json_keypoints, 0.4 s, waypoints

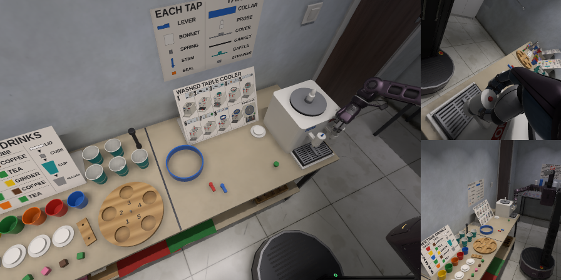R 496 -249 211, 0 0 -100, -26 97 0, 28, tips 13 18 104, 20 60 105, 5 59 105, -8 36 47, -18 35 43. Base. Camera 232 517 988, 47 -24 -85, -42 -91 2
{"arm": {"points": [496.8, -248.0, 331.0, 502.5, -271.9, 211.1, 490.0, -225.3, 210.9], "thumb": [13.3, 18.4, 104.3], "index": [20.3, 59.7, 105.3], "middle": [5.1, 58.7, 104.9], "ring": [-8.3, 35.7, 46.7], "little": [-18.1, 35.0, 42.6]}, "base": [0.0, 0.0, 0.000]}

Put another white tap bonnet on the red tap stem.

{"arm": {"points": [496.0, -248.0, 324.1, 500.0, -265.0, 204.2, 491.2, -232.5, 204.0], "thumb": [15.0, 38.8, 98.8], "index": [18.9, 48.6, 103.1], "middle": [5.0, 49.9, 101.7], "ring": [-8.5, 35.5, 46.9], "little": [-17.8, 35.1, 42.6]}, "base": [0.1, 0.1, 0.000]}
